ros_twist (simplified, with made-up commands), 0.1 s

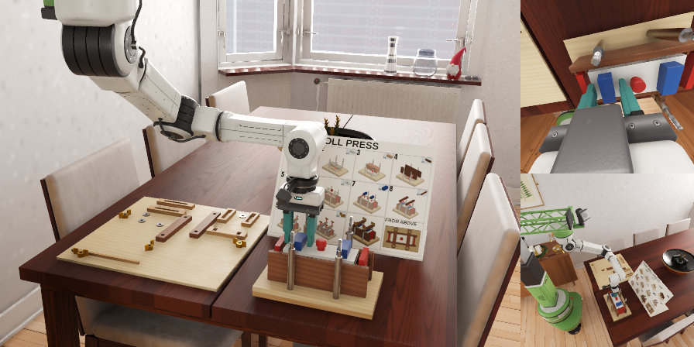R 669 -226 124, 0 0 -100, 28 -96 0, 44. Base. Camera -343 -820 694, 77 54 -33, 58 -82 2

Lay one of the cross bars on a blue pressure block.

twist: {linear: {x: 0.000, y: 0.000, z: 0.034}, angular: {x: 0.00, y: 0.00, z: 0.00}}
gripper: {position: 0.044}
cmd_vel: {linear: {x: 0.000, y: 0.000}, angular: {z: 0.00}}
